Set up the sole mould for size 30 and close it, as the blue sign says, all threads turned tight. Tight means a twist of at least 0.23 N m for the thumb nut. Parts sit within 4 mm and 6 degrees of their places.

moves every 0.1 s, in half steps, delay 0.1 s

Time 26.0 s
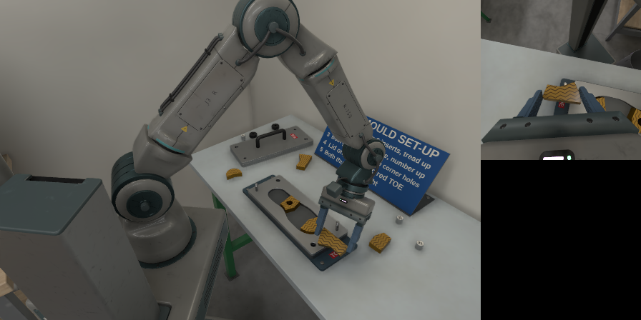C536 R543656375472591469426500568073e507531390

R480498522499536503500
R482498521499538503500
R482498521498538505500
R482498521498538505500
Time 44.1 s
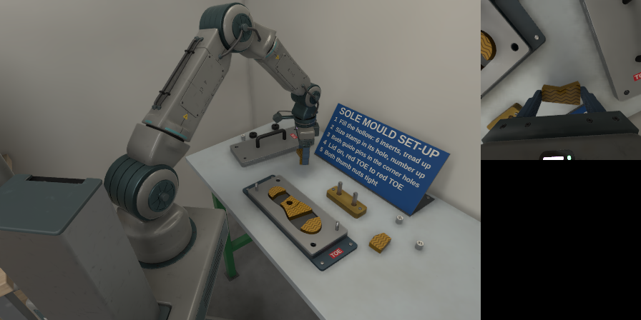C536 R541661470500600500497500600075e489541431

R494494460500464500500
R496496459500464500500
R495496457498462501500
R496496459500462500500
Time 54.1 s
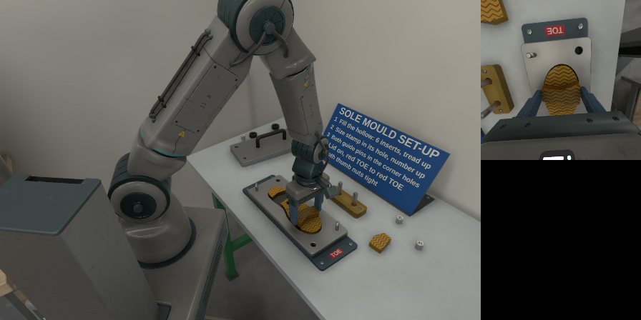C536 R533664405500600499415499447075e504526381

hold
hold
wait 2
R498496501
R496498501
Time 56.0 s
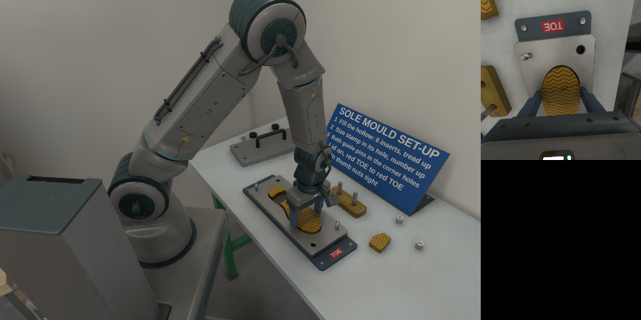C536 R533668405497600504415500447075e508529378

hold
R500500500500500500510
hold
hold
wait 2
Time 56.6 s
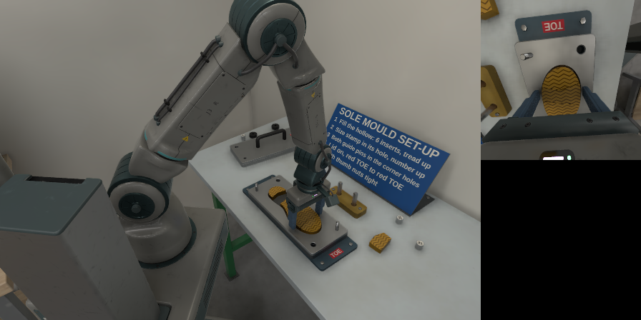C536 R533668405497600504415500447085e508529378

hold
R500480500
R504458499497500499485
R522444490489500493500
R543444484479500489500
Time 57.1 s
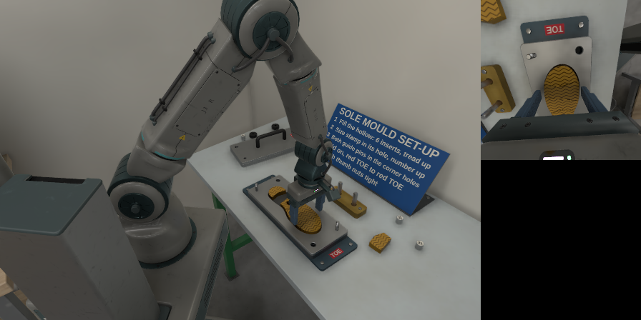C536 R533664405498600503415500447079e505526377

R557456481473500484500
R562472477470500481500
R564484477469500479500
R566490476467500480500
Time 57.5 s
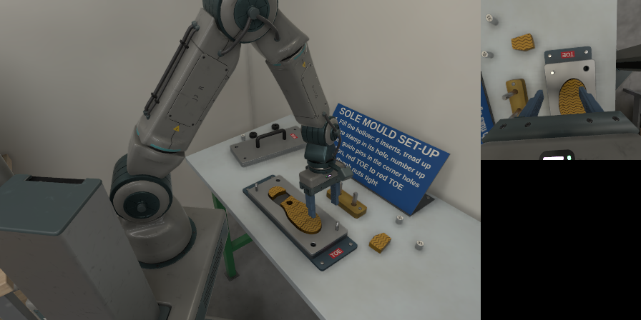C536 R546654400510598483415500448070e498522385

R566494476468500482500
R564496477468500482500
R564498477469500479500
R562502477469500479500
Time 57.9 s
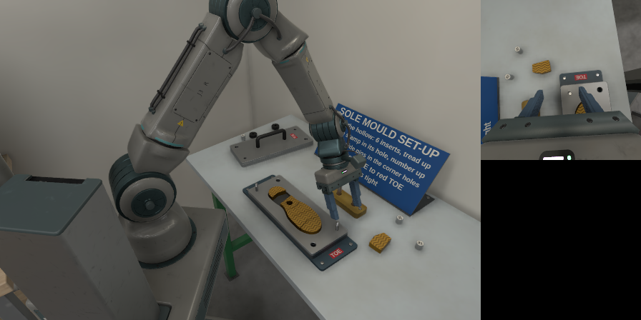C536 R559653395523589461415499448070e499526398

R562508477467500480500
R562514477468500482500
R558526479470500483500e528568558
R549536482475500484500e528572554
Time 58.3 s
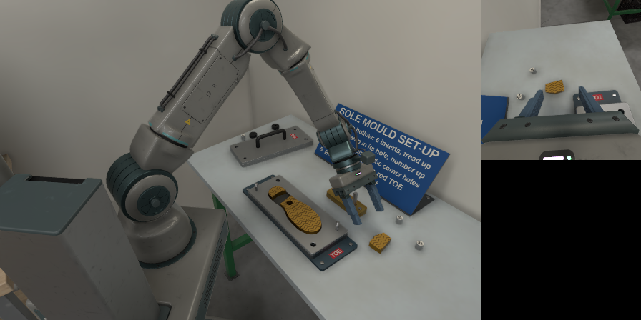C536 R572654391534575443414499448070e502536412

R534540488483498487500
R518536496491498493500
R505526496
R502518499
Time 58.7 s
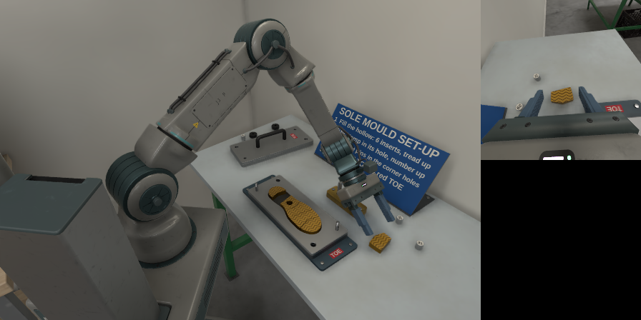C536 R579662389540565435415500448070e507549420

R500510500
hold
hold
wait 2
R502518493
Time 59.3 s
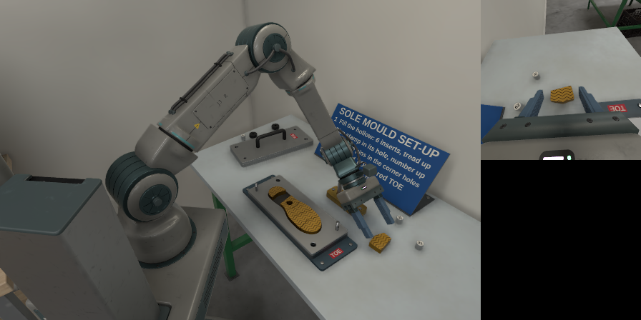C536 R579664389540565435415500448070e508551421

R506534487
R506540487
R504532494
R501518497
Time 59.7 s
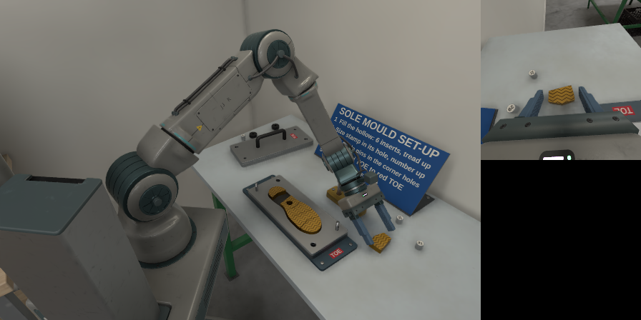C536 R580669387540565435415500448070e510556422

hold
hold
R500498500498500501480
hold
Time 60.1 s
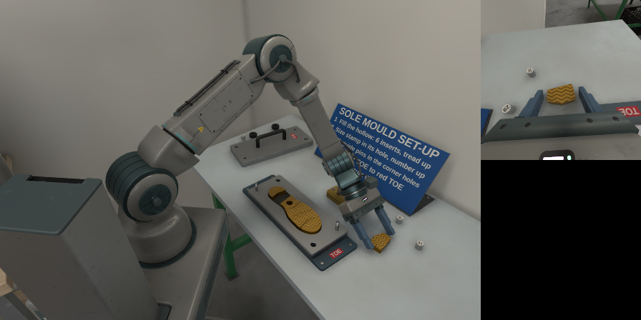C536 R580672386540565435415500448070e511558423

R500500500500500500500
hold
hold
R500500500500500500494
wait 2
R498478501
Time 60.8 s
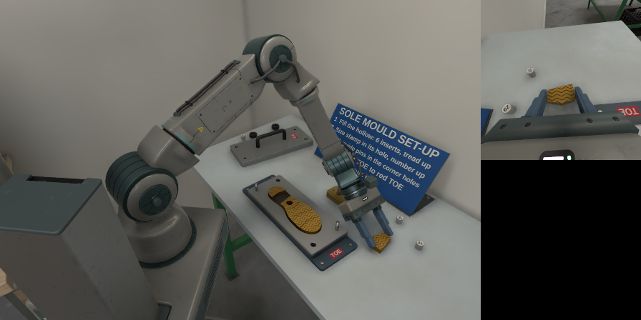C536 R580672386540565435415500448055e511558423

R495452504
R483422512
R466410523
R443420538
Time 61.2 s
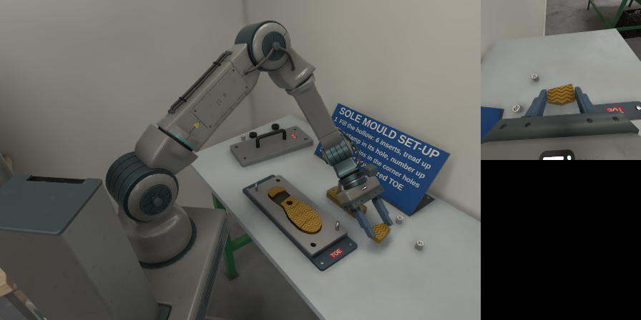C536 R578660388540565435415500447055e507550421

R427440550
R417464558
R411482560
R407494561
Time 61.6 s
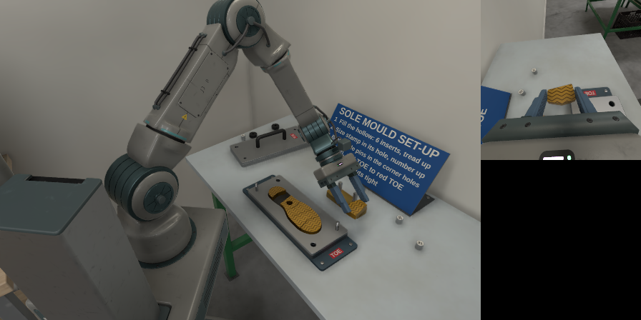C536 R562649399540565435415500447055e494537422

R408498563e454486521
R408500563e456488520
R408502563500500500500e457492522
R408506563
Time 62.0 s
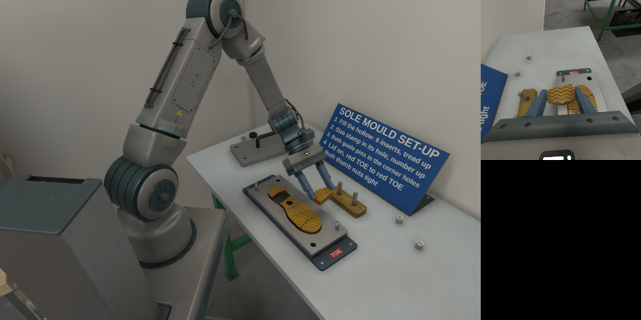C536 R542649412540565435415500447055e484533426

R410510563
R418522555
R428534548
R452540532
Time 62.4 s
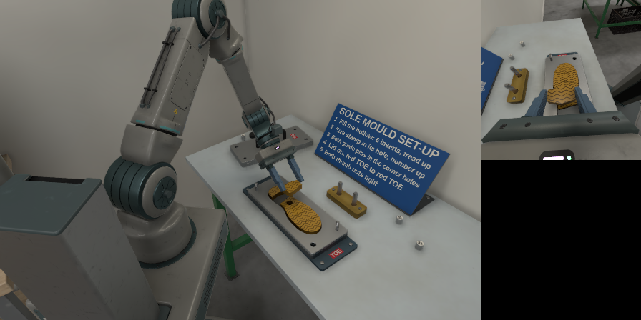C536 R524653424540565436415500447055e475534432

R475536518
R490528508
R497518503500498500500
R500508500
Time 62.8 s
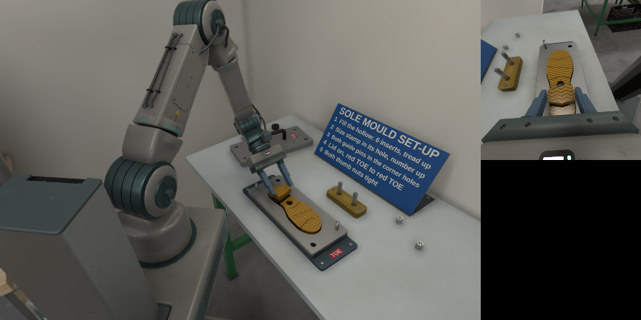C536 R519660428540565436415500447055e474540439

R499502498
hold
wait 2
R500500500
R500506500
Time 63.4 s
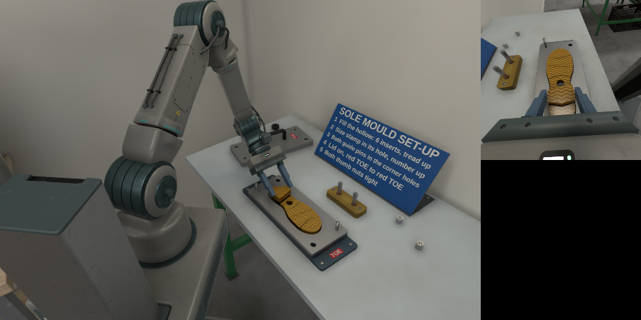C536 R519661428541565436415500447055e474541439

R500508500
R500508500
R500508500
R500508500
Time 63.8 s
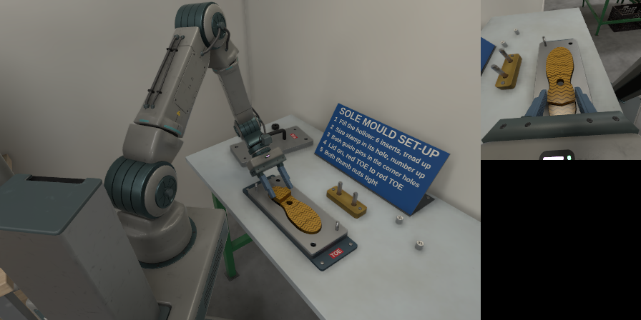C536 R519662428541565436415500447055e474542440

R501508502
R500508500
R500508500
R498508501
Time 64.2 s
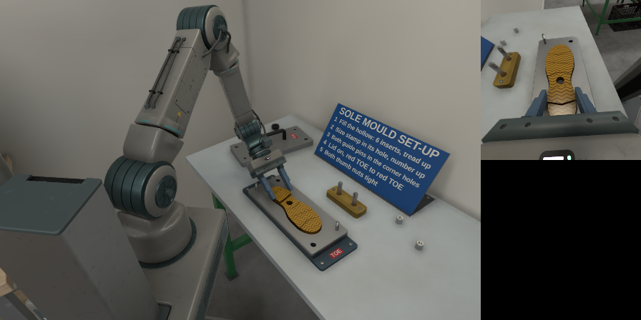C536 R519664428541565436415500447055e474544441

R498506501
hold
hold
hold
R500500500500500500510
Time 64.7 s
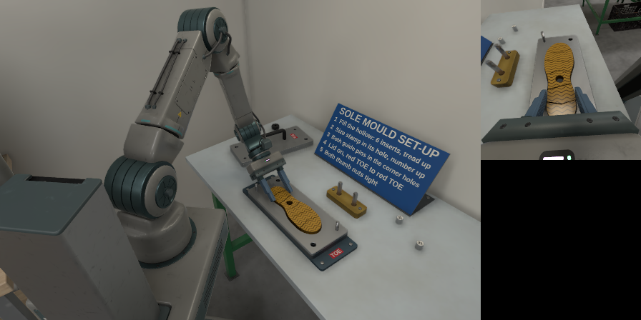C536 R519666428541565436415500447055e474545442

hold
hold
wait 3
R501478502
R498454507500498500472
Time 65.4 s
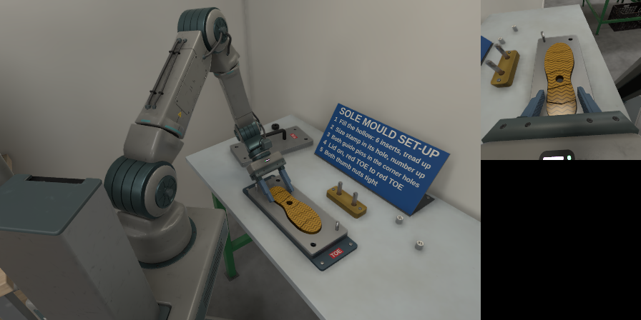C536 R519666428541565436415500447065e474545442

R491440533500490500500
R480440563498480501500
R473454589497472499500
R471474600499466498500
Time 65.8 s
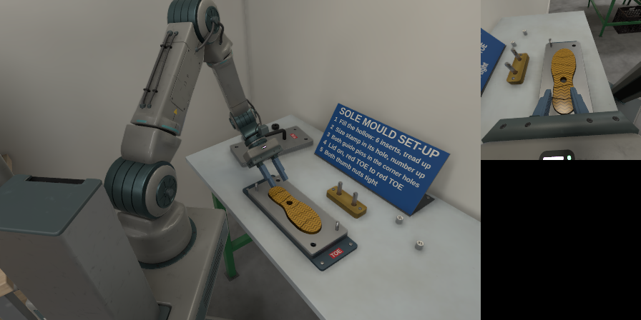C536 R517655435545565439420500440037e470537438

R469490607499464498500
R467496608499464498500
R468498610497464499500
R468500610499464498500
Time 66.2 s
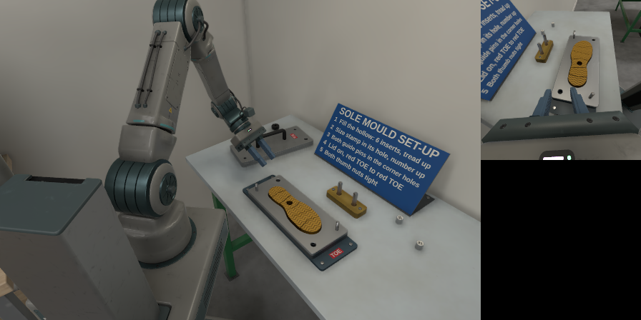C536 R510651457560564452437500422037e461538442

R468502610499464498500
R465500609499464498500
R465500609499464498500e478524521
R466500610502464499500
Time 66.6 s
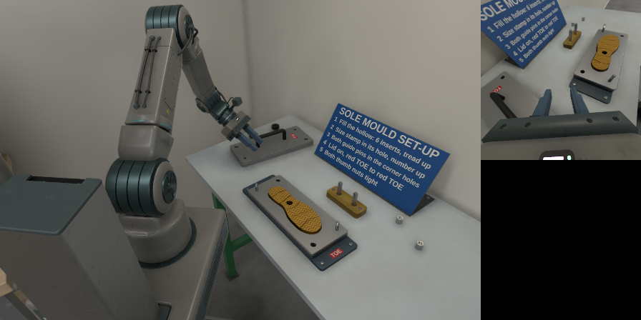C536 R502651480571563468459499409037e453543447

R466500610502464499500
R464500611499464498500
R463504609499464498500
R465514609501464497500
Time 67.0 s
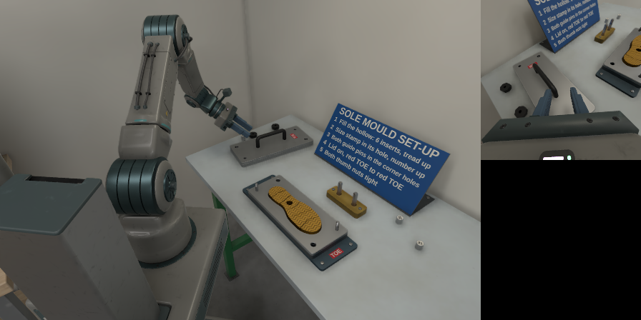C536 R495651504577562487484500401037e449549452

R470528598502466499500
R473540584502472499500
R482542556500482500500
R491538529500490500500
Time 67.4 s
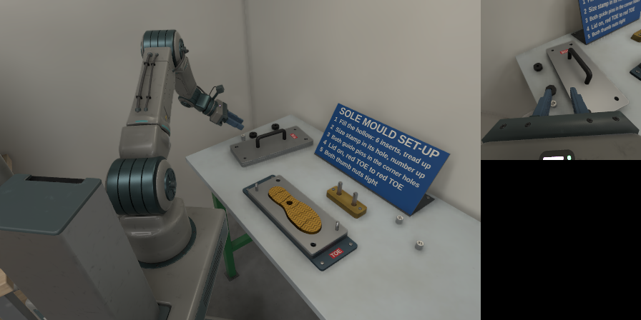C536 R488656524579561505507500400037e445559457

R497528510
R499520504502498499500
hold
hold
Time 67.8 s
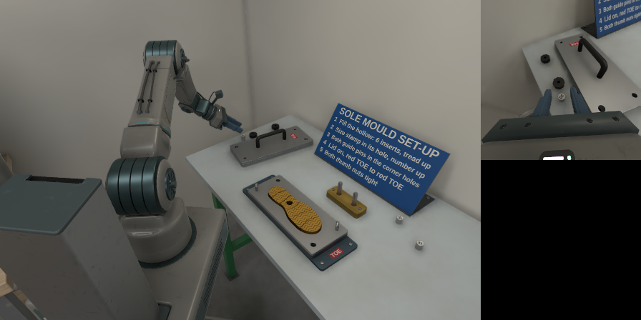C536 R486663528579561509512500401037e443565459

hold
R501500497
hold
hold
hold
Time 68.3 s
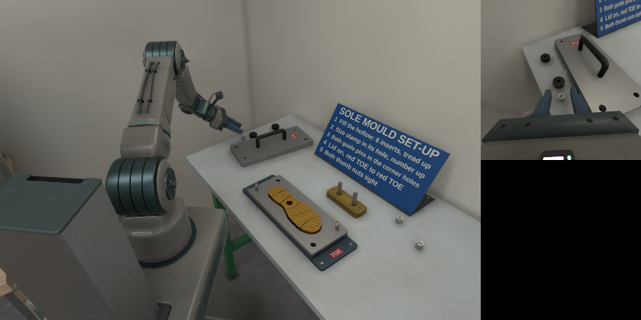C536 R487663528579561509512500401037e443565459

R507516502
R513530502
R515536501
R509528501
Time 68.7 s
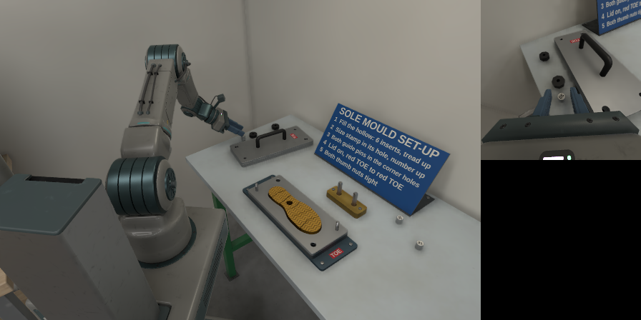C536 R488667528579561509512500401037e444568460

R504516501
hold
hold
R499498498500498500476
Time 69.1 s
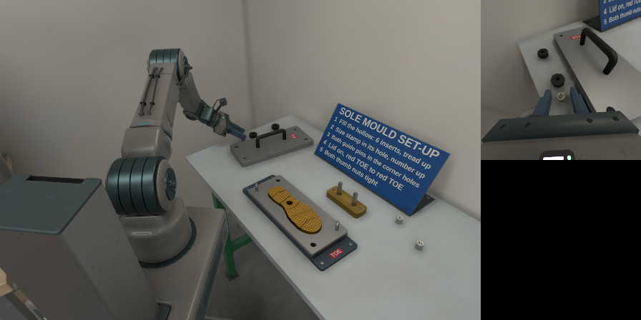C536 R489670528579561509512500401037e444571461

hold
R500500500500500500500
hold
R500500500
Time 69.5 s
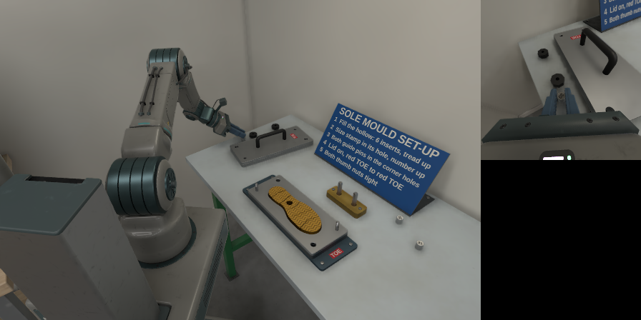C536 R489670528579561510512500401016e444570461

R500500500500500500497
hold
R500500500
hold
R500496500
R499476498
R502452495
R507426478500504500500e513436476
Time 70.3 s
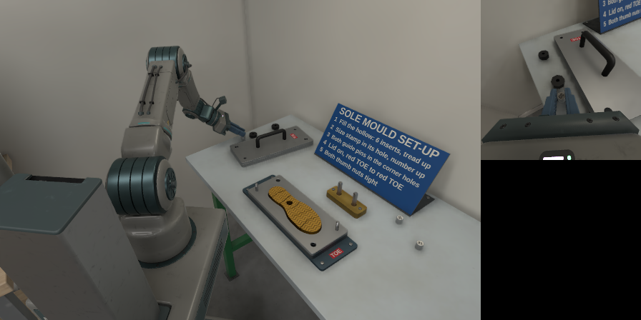C536 R489667528579561510512500401016e444569461

R515414458500508500500
R522422432500512500500
R531442410500514500500
R535466398498516501500
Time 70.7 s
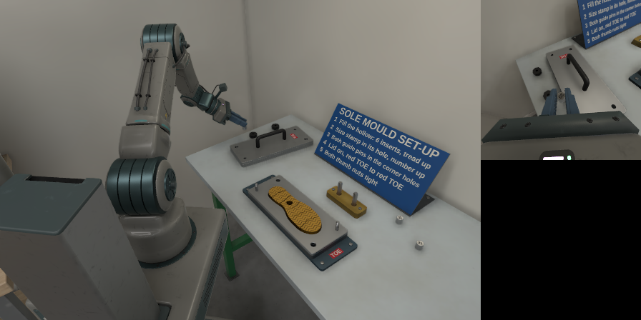C536 R493651518579561505506500400016e446554454

R536484393498518501500
R537496391500520500500
R536498389500520500500
R536500389500520500500
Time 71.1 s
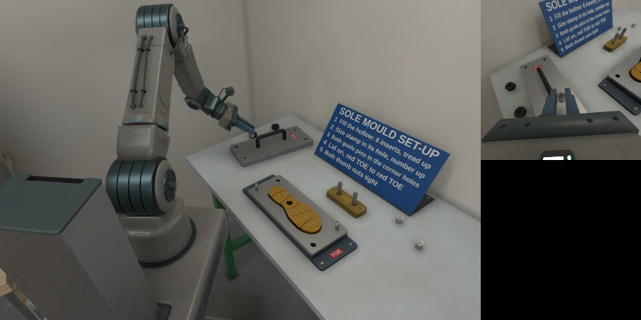C536 R500648495579561495494500400016e449541446

R536500389498518501500
R535500391498518501500e522474473
R537500391500518500500
R534500390500518500500
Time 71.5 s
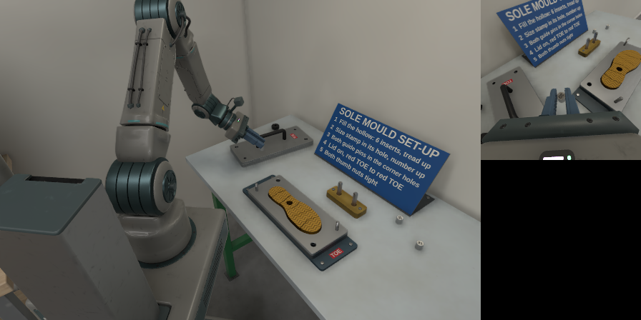C536 R508648472577561485481500402016e452534440

R534500390500520500500
R535498391499520498500
R535500391497518499500
R535504391498518501500
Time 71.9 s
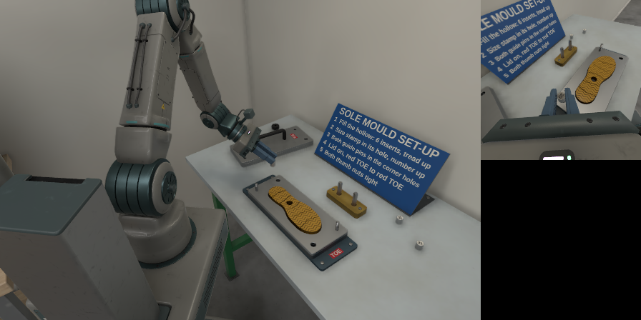C536 R516648449575561475468501405016e456530435

R535510391500518500500
R531522399500516500500
R526534414500514500500
R517540443500510500500
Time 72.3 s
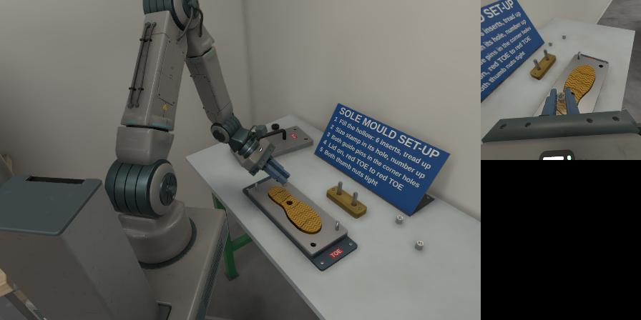C536 R523651427572561466457500410016e461529433

R509538467500506500500
R504528488
R501518496
R500510500
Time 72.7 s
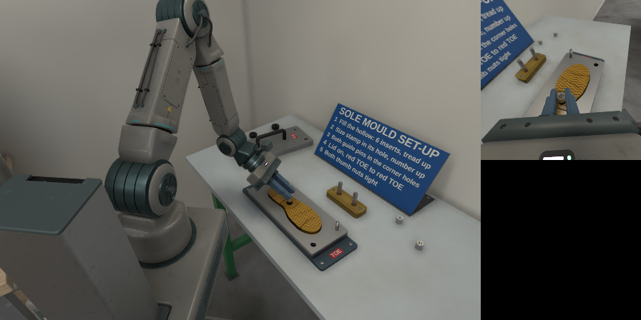C536 R525658421570561464454500411016e465535438

hold
hold
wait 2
R500502500
R500506500
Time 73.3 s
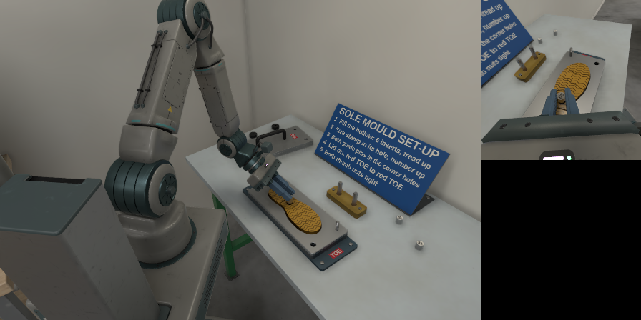C536 R525659421570561464454500411016e465537439

R500510500
R500510500
R500510500
R500512500
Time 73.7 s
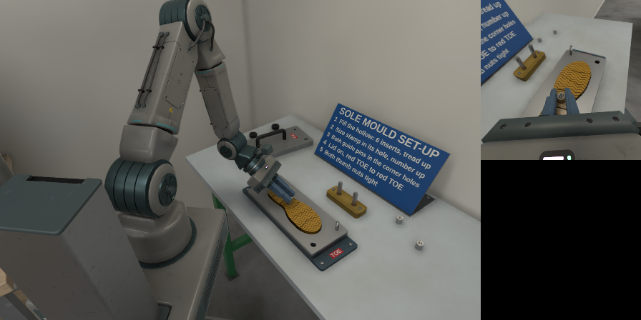C536 R525661421570561464454500411016e466538440

R500512500
R500510500
R500508500e510506503
hold
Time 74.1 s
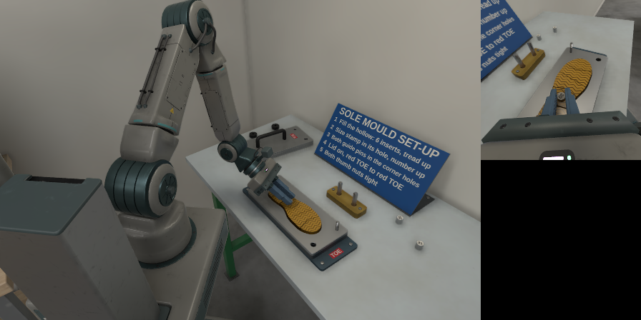C536 R525663421570561464454500411016e466540442

hold
hold
R498500501500500500516
R500500500
hold
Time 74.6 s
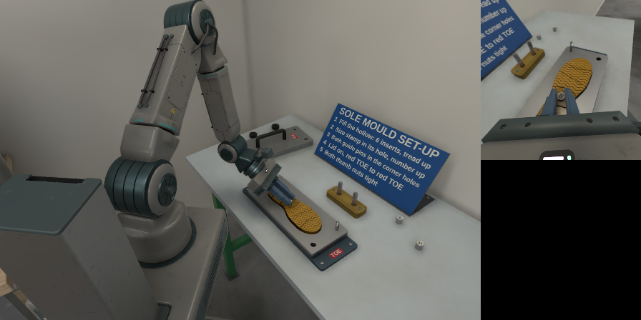C536 R525664421570561464454500411018e467541442

hold
hold
hold
R500480500
R506458500
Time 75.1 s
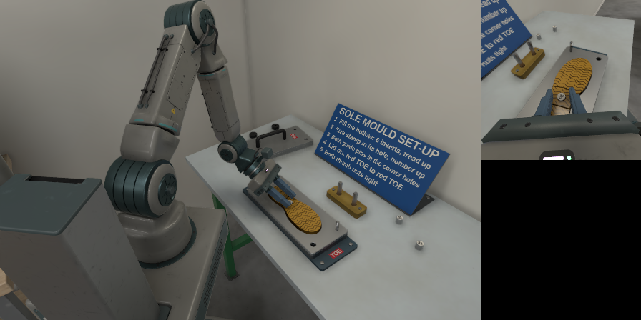C536 R525664421570561464454500411032e467541442

R532442499500496500500
R559440500501490502500
R584454501501486504500
R598472500501482502500
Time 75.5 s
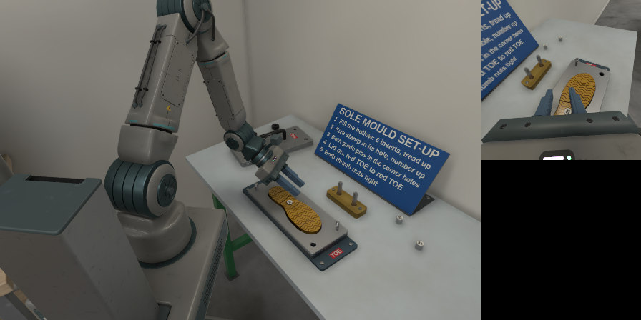C536 R533652421571562467458500409032e468532434

R607488501501482502500
R605498502501482504500
R598504500501482504500
R585506501501484502500
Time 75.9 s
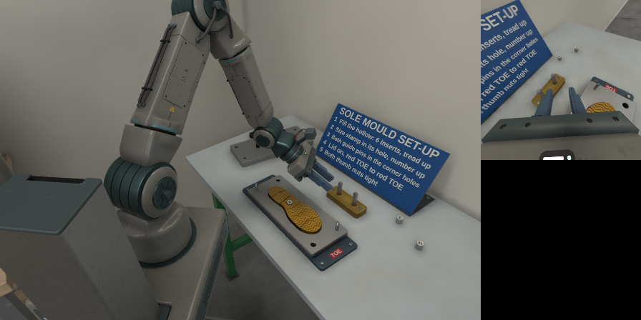C536 R556649421573564476470500405032e477530428

R565508502501488502500
R543510501500492500500
R523510500502496499500
R511510502502498499500
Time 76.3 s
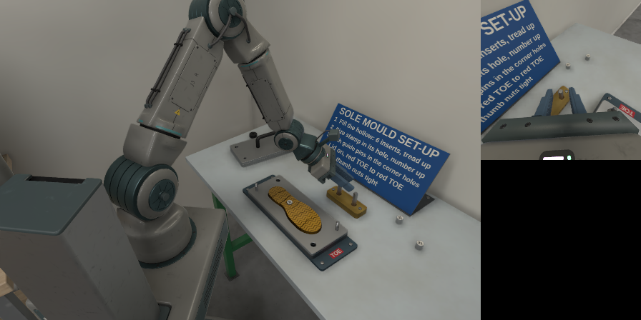C536 R568651421574564482477499403032e485534426

hold
R501502502500498500500
R500500500
hold
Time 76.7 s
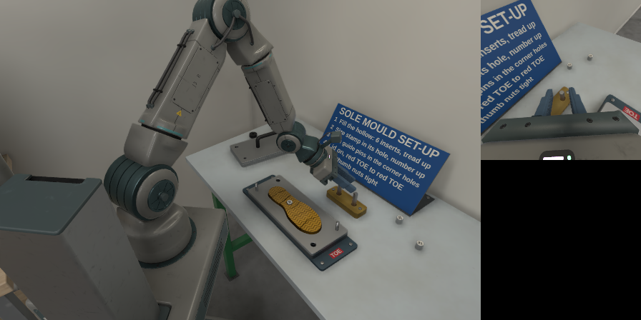C536 R569652421575564483478500402032e487535426

hold
hold
R508516497
R515532495
R521542492
